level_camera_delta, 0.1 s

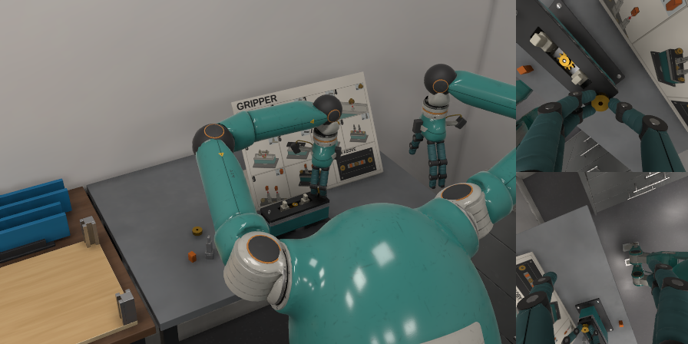R 415 873 1276, 0 100 -1, 20 -1 -98, 126, tips 0 -75 146, 12 74 147, -12 74 147. L 164 960 1294, 0 100 0, 28 0 96, 16, tips 0 17 145, 12 -16 146, -12 -16 146. Base. Camera 1060, 0 57 82, 100 0 0

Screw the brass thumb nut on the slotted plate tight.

R500500500i500500500 L500500499500559500485t500484493i500512495m500510496 B500500500
